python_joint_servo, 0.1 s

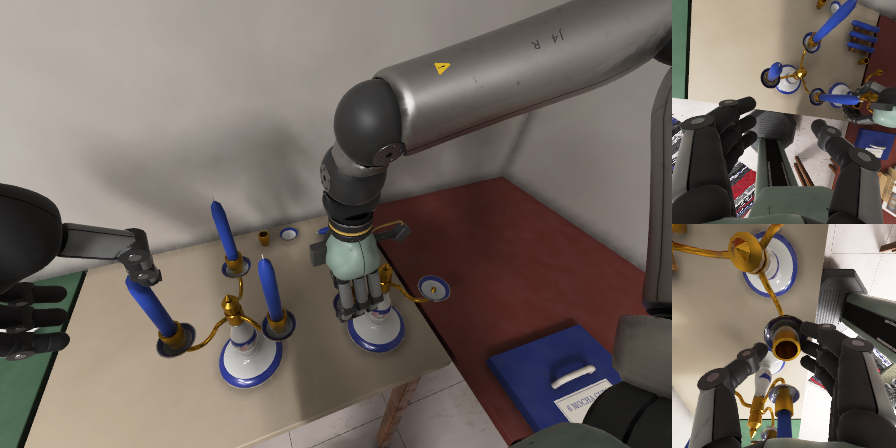R joints 136 34 -120 130 -63 27 -2, 401 -143 211, -1 2 -100, -100 -8 1, 38, tips 0 -28 145, 23 27 147, 0 27 146, -23 27 147. L joints 156 43 -95 136 -73 43 -70, 351 121 402, 32 -13 -94, 9 -98 17, 64, tips 0 42 145, 23 -40 147, 0 -40 147, -23 -40 147. Torso joints 686. Base. Camera 133 -28 620, 71 -26 -66, -34 -94 0
right.servo_j([2.371, 0.590, -2.092, 2.273, -1.105, 0.478, -0.029])
right.gripper.move(0.038)
right.move_thumb(0.000, -0.028, 0.145)
right.move_index(0.023, 0.027, 0.147)
right.move_middle(0.000, 0.027, 0.146)
right.move_ring(-0.023, 0.027, 0.147)
left.servo_j([2.728, 0.751, -1.656, 2.382, -1.276, 0.746, -1.226])
left.gripper.move(0.064)
left.move_thumb(0.000, 0.042, 0.145)
left.move_index(0.023, -0.040, 0.147)
left.move_middle(0.000, -0.040, 0.147)
left.move_ring(-0.023, -0.040, 0.147)
torso.move(0.686)
base.move(0.000, 0.000, 0.000)

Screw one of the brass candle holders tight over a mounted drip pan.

right.servo_j([2.398, 0.583, -2.118, 2.288, -1.074, 0.479, -0.491])
right.move_thumb(0.000, -0.029, 0.145)
right.move_middle(0.000, 0.027, 0.147)
left.move_middle(0.000, -0.041, 0.147)
left.move_ring(-0.023, -0.039, 0.147)
